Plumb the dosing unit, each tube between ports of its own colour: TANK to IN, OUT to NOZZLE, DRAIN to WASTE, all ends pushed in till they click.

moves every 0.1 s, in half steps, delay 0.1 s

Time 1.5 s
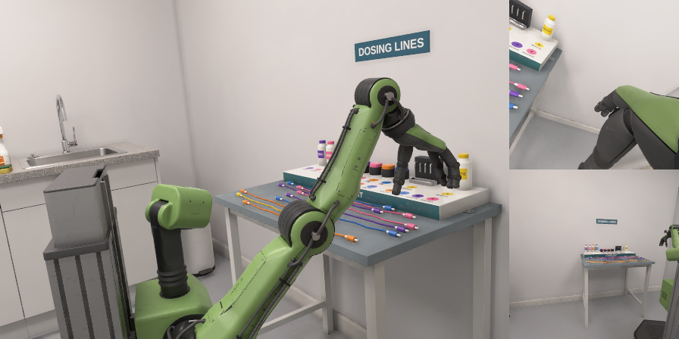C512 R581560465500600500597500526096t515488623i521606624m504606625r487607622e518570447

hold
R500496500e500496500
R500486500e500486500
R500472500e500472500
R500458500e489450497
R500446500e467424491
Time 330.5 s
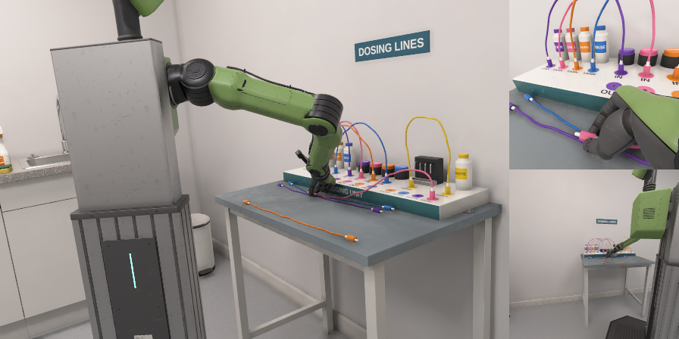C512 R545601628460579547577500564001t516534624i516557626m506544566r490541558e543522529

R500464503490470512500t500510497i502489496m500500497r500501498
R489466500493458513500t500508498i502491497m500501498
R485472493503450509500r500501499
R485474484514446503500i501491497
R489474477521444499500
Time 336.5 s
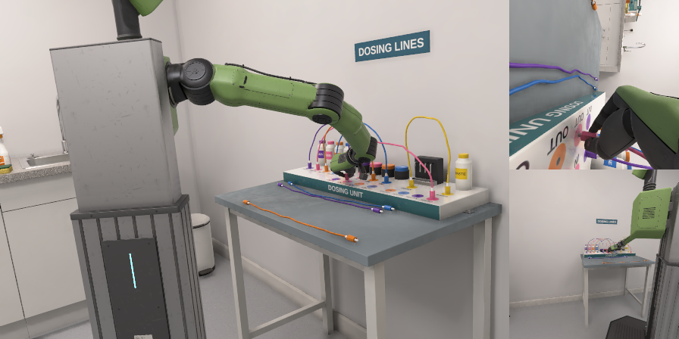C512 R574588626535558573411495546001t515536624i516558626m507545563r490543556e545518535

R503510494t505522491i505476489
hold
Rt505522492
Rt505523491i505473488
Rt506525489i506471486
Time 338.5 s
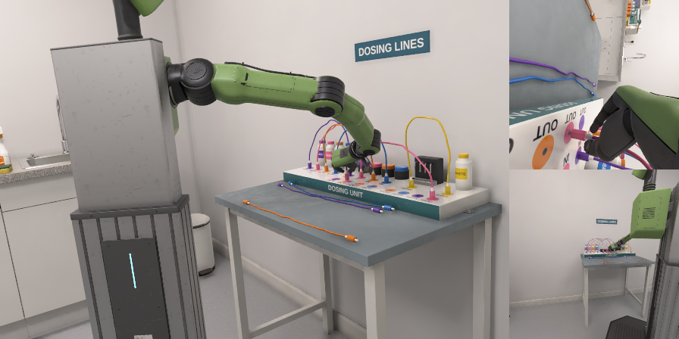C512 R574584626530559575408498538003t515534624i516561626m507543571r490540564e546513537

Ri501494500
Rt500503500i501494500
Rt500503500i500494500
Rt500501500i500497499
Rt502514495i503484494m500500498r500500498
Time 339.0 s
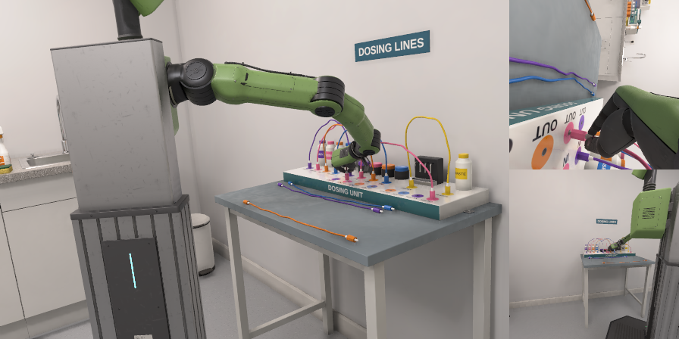C512 R574584626529559575408498538000t514536625i516555627m507544574r490541566e546513537

Rt503526489i505473487m500500497r500500497
Rt504534484i506468482
Rt505537482i507466480m500500497r500500497
Rt504533485i506468483m500500497r500500497
Rt505535484i507466481m500500497
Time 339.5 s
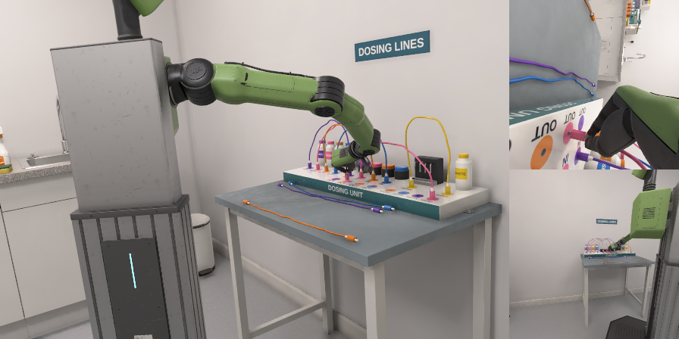C512 R574584626529559575407498538000t515538624i516553626m507544570r490541562e546513537

Rt504535483i507465480m500500497r500500497
R501502501500502500500t505534483m500500497
R501506501500504500500m500500497r500501497
R504512499500506500500
R507516496500508500500m500500497r500501498
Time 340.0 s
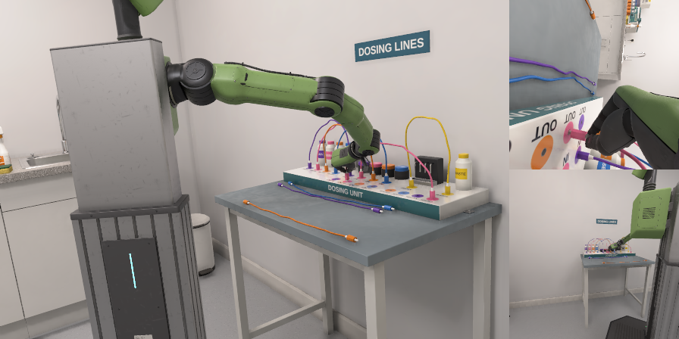C512 R574584627531558575408498540000t514539624i516554626m507544566r490541558e546514537

R511522495499510501500
R513524493499510501500m500501498r499501499
hold
hold
R510520493497504500500
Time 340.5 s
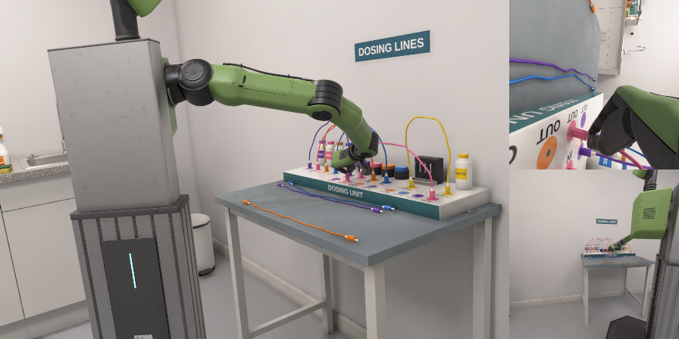C512 R575585627534558574410497544000t512539624i516554626m507545563r489543556e546516536

hold
R509520492
hold
hold
R507522490496502498500
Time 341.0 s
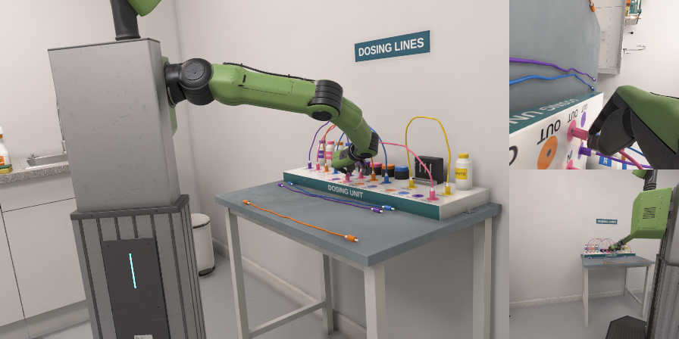C512 R575585626534558574410496544000t512539624i516554626m507545563r489543556e545516536

R505524487496500498500
hold
hold
R509516495497502500500
hold
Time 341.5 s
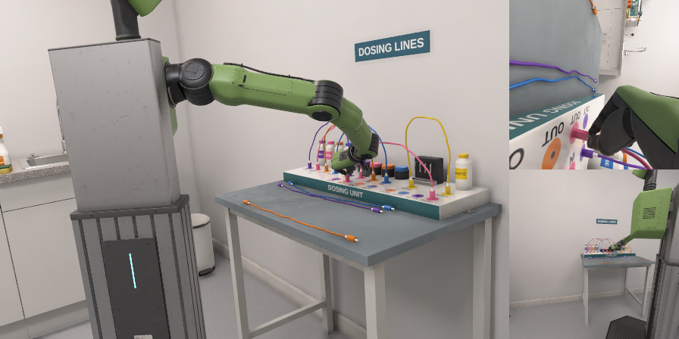C512 R575586626534558574410497543000t512540624i516555626m507545563r489543556e545516536

hold
R503506500497498500500t507529486i507467483
R498496504497494500500t505514494i503483492m500499504r501499504
R498494504497492500500t503495499i500504498m500500506r501497507
R497494500499494501500t503489500i499511499m500498508r500499506
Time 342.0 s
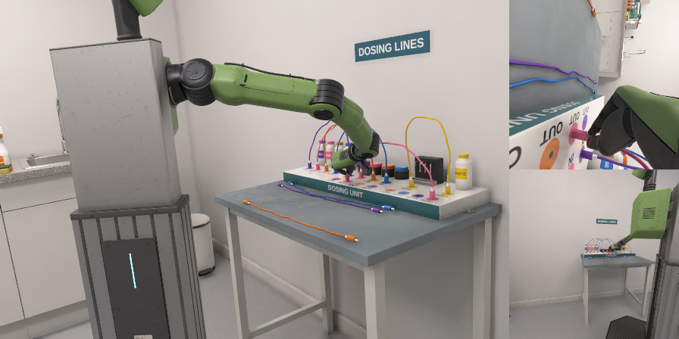C512 R574586626531559575409497540000t513538624i516555626m507544566r490541560e546514536

R495492489500492503500t502488501i499512499m500500504r500499506
R491492479500488506500t501490501m500500502r500500504
R489492471500486508500t500497500i500503500m499500502
R488492467500482511500m499500502
R482484461501478516500t500501500m500500502
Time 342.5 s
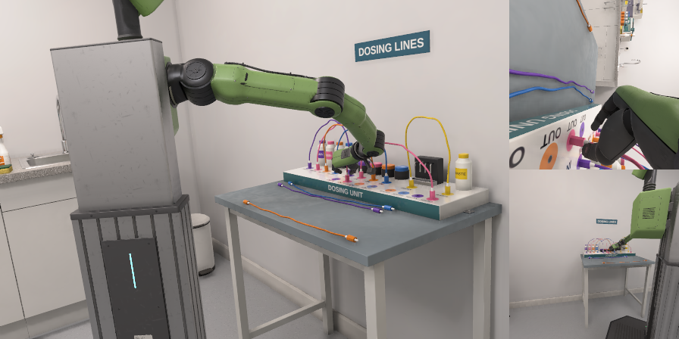C512 R572584621519561577405491530012t515528624i515566625m506543572r490540566e546513536

R473478463501476518500m500500502
R451488492498486521500
R433500531495498521500
R436502575494516517500
R454494599491532508500
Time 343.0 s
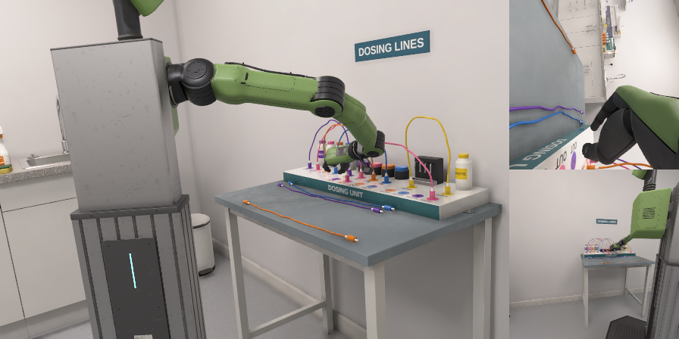C512 R559582624504564577406476525012t515528624i516566625m506543574r490540566e546513537

R482482609492544500500
R505474601493550493500
R516468587493554490500
R517466570495556491500
R510466554499556493500
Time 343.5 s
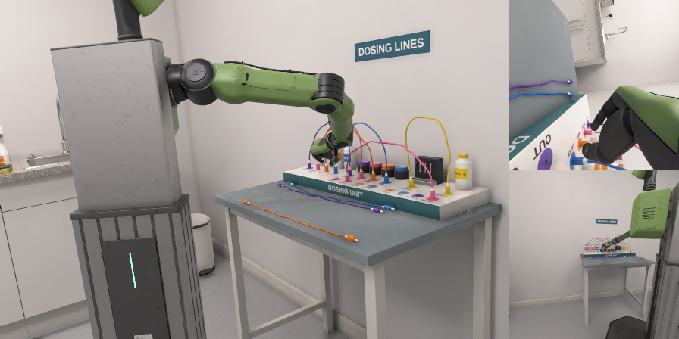C512 R560576646537568563425482563012t515528624i516566625m506543574r490540566e547510541

R503468538504556493500
R499466525507556493500
R500464517511554495500
R501462510513552493500
R504462504512548492500
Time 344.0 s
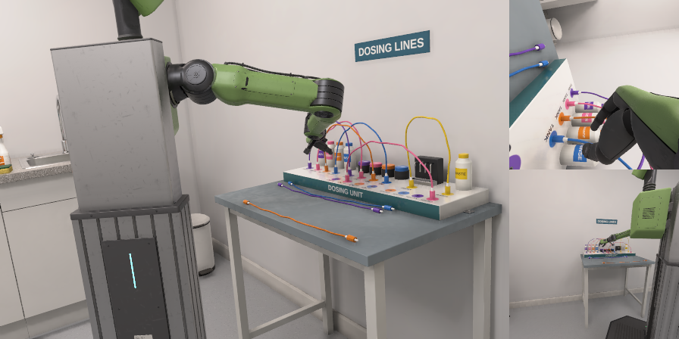C512 R562566652566562542462479590012t515528624i516566625m506543574r490540566e545518540

R503466500506540494500
R501474499503530497500
R500486500501516499500
hold
hold
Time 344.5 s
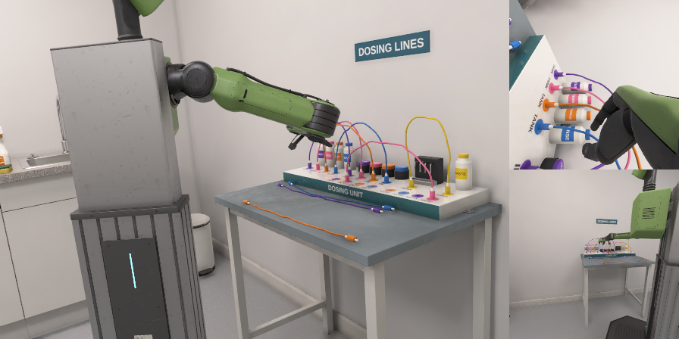C512 R562561651576559529482477596012t515528624i516566625m506543574r490540566e542528542

hold
B496500497
B483500489
B468501478
R500494489 B458501472
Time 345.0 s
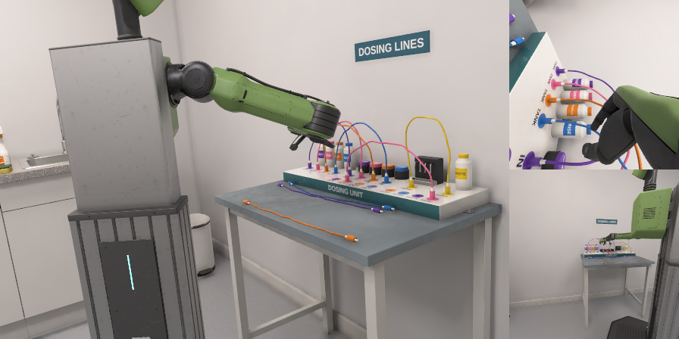C512 R566562642577559526484478596012t515528624i516566625m506543574r490540566e542529532

B459501474
B471500482
B488500492
R500506516
R501506511
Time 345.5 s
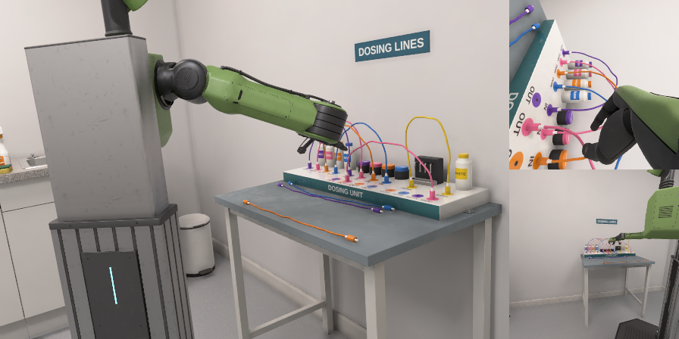C512 R570561620578559522489477597012t515528624i516566625m506543574r490540566e541528513

hold
hold
hold
hold
R478488494
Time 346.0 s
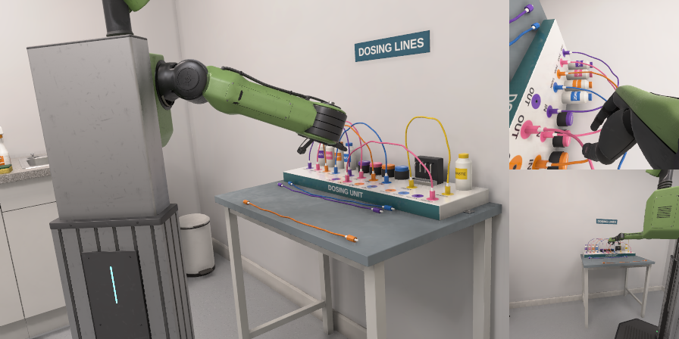C512 R570561620578559522490477597012t515528624i516566625m506543574r490540566e540528513

R463480478494502500500
R474502451483506495500
R501540426471512490500
R524566412462514488500
R534574404461516487500
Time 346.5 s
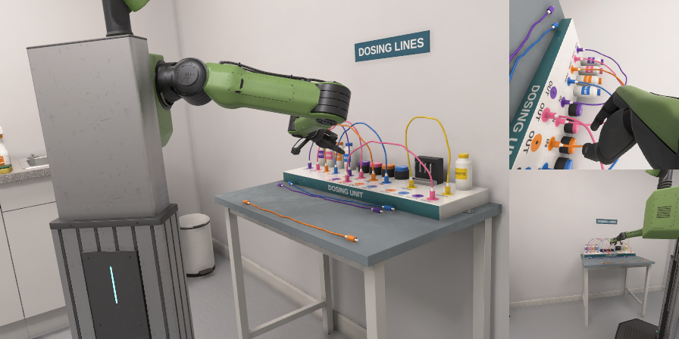C512 R568566607582557506496495600012t515528624i516566625m506543574r490540566e545513511

R536576399459516486500
R533574396461516487500
R536570393461514487500
R536566393464512490500
R537562410470506495500e508462518
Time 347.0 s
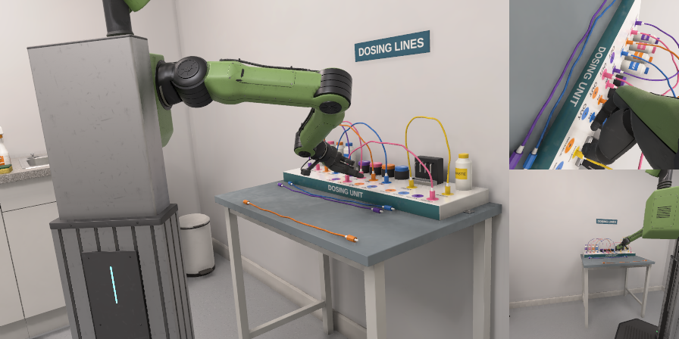C512 R578583580587544478509529595012t515528624i516566625m506543574r490540566e546507511

R534558434477498501500e507462528
R528550466488494511500e504478522
R521540489497492516500e498504493
R511524499501494511500e496514483
Re498510490
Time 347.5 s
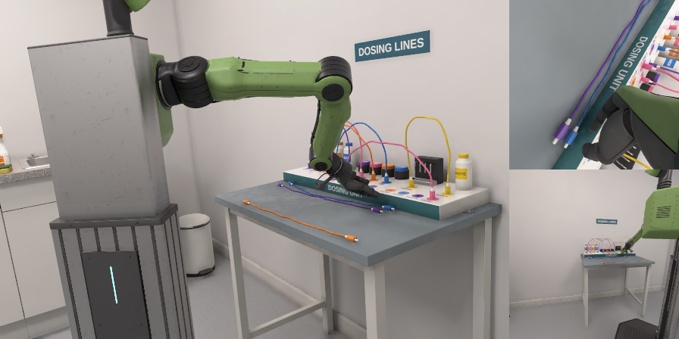C512 R584594571585548478503538592012t515528624i516566625m506543574r490540566e546504513

hold
hold
hold
R500500500
R507508501502498504500
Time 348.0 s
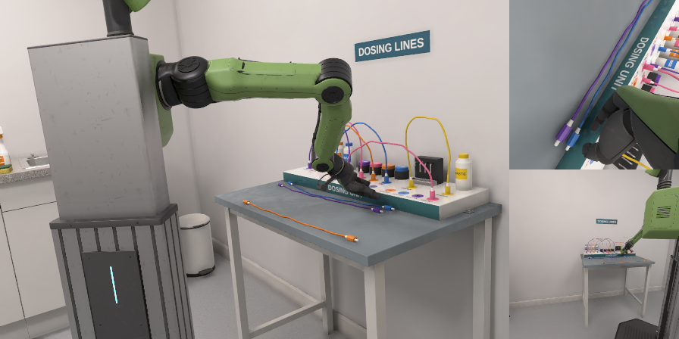C512 R584594571585548478502538592012t515528624i516566625m506543574r490540566e547504513

R516522506504492511500
R520530504505490512500
R516528503506492508500
R498520499503496505500
R480510493499500502500
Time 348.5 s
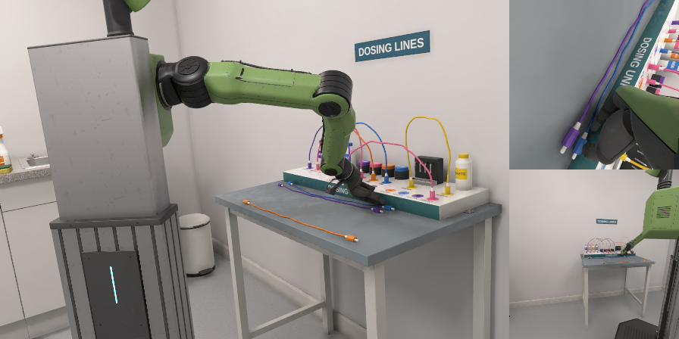C512 R587600572582555485494535594011t515528624i515566625m506543574r490540566e544512505

R467502487494502500500
R462502483494504500500
R469498484496506499500i500500501
R481492488497506497500
R488480495497506492500
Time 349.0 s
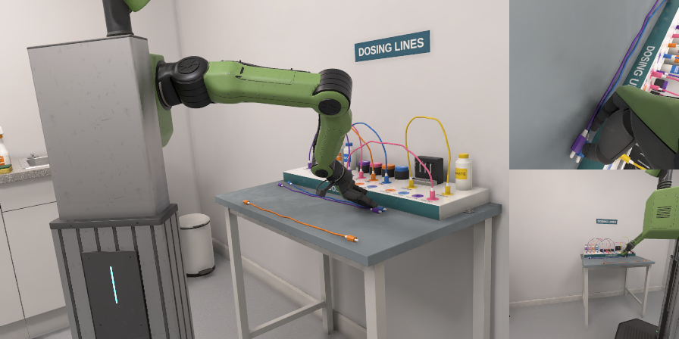C512 R580600569582553479498538592011t515528624i515566626m506543574r490540566e545509507

R489466498496508486500
R489464498498508485500
hold
R497494497500502497500
hold
